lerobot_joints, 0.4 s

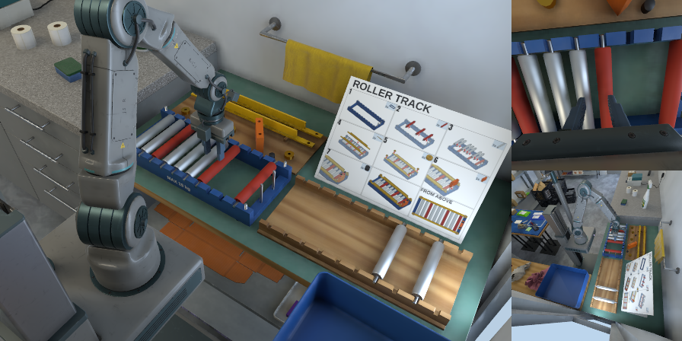R joints -25 20 -19 126 11 35 -2, 445 56 85, 0 0 -100, 0 -100 0, 36. Torso joints 475. Base. Camera -247 -539 912, 59 39 -70, 56 -83 1
{"j1.pos": -25.3, "j2.pos": 19.7, "j3.pos": -19.5, "j4.pos": 126.4, "j5.pos": 11.2, "j6.pos": 35.4, "j7.pos": -2.1, "grip.pos": 33, "t1.pos": 475.5, "forward.pos": 0.0, "left.pos": 0.0, "turn_left.pos": 0.0}

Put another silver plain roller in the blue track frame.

{"j1.pos": -12.5, "j2.pos": 18.6, "j3.pos": -21.1, "j4.pos": 126.3, "j5.pos": 11.1, "j6.pos": 36.7, "j7.pos": -16.8, "grip.pos": 33, "t1.pos": 475.5, "forward.pos": 0.0, "left.pos": 0.0, "turn_left.pos": 0.0}
